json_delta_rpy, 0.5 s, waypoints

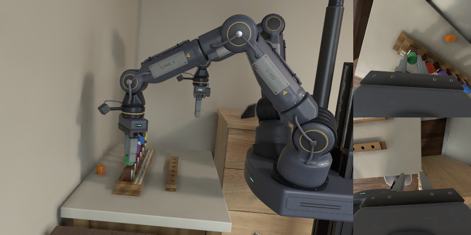R 359 -283 173, 0 0 -100, 0 -100 0, 40. L 570 158 95, 0 0 -100, 47 -88 0, 25. Base. Camera 434 1077 383, 1 -99 -17, -100 -2 8

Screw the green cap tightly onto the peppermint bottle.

{"left": {"position": {"x": 0.0, "y": -0.3, "z": -1.0}, "rotation": {"roll": -0.1, "pitch": 0.0, "yaw": -69.7}, "grip": 0.18}, "base": {"forward": 0.1, "left": 0.0, "turn_left": 0.0}}
